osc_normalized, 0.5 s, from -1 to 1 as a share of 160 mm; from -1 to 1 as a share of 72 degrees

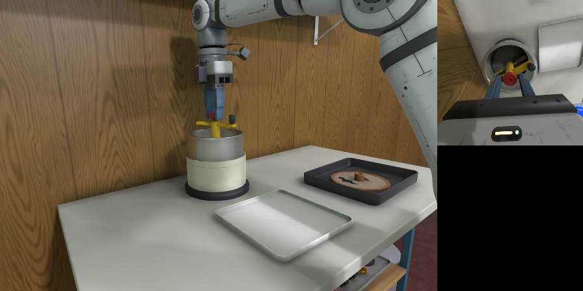R 601 -51 194, -1 0 -100, -95 30 1, 38. Camera 136 413 262, 68 -70 -22, -72 -69 -3

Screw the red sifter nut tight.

[0.000, -0.001, -0.001, 0.014, 0.001, 0.826, 0.31]
